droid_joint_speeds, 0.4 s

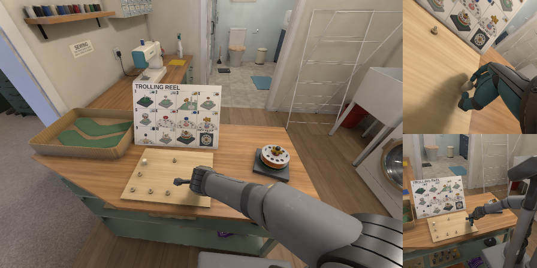R joints -55 -7 -12 134 -51 37 94, 372 189 24, 2 9 -100, 98 -21 0, 18, tips 14 18 91, 14 61 92, 5 36 62. Torso joints 385. Base. Camera 24 167 566, 76 7 -64, 9 -100 0

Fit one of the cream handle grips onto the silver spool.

[0.00, 0.00, 0.00, 0.00, 0.00, 0.00, 0.00, 0.88, 0.003, 0.012, -0.001, 0.003, -0.018, 0.000, 0.000, 0.000, 0.000, 0.000, 0.000, 0.000, 0.000]
